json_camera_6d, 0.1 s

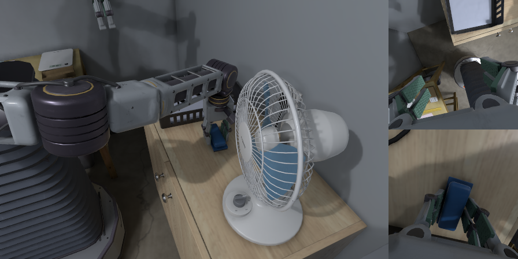R 73 18 827, 1 72 69, -97 19 -18, 49. L -305 -369 842, 1 73 69, 37 64 -68, 112. Camera 612, -1 -73 -69
{"right": {"position": [0.073, 0.018, 0.827], "rotation": [0.262, 0.665, -0.699, -0.965, 0.188, -0.183], "gripper": 0.049}, "left": {"position": [-0.305, -0.369, 0.842], "rotation": [0.927, -0.264, 0.266, 0.375, 0.636, -0.675], "gripper": 0.112}}

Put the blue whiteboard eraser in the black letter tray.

{"right": {"position": [0.072, -0.009, 0.804], "rotation": [0.254, 0.667, -0.701, -0.967, 0.181, -0.178], "gripper": 0.035}, "left": {"position": [-0.305, -0.369, 0.842], "rotation": [0.927, -0.265, 0.265, 0.375, 0.636, -0.675], "gripper": 0.112}}
